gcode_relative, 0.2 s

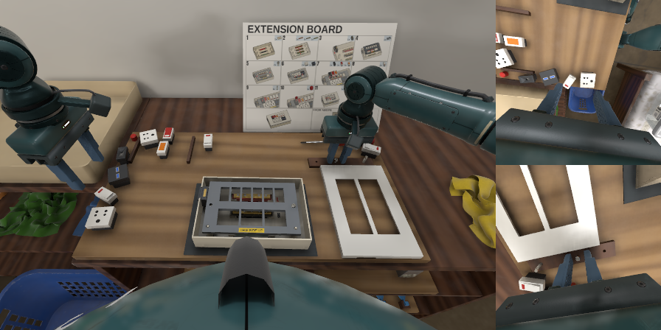R 535 -234 42, -1 -1 -100, 2 100 -1, 22. L 397 297 164, -1 0 -100, -99 11 0, 58. Base. Head 0 49. Camera 107 0 505, 66 0 -75, 0 -100 0

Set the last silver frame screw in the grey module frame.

T1 G91 G1 X0.5 Y0.0 Z-0.1 A0.0 B0.0 C0.1 S1.9
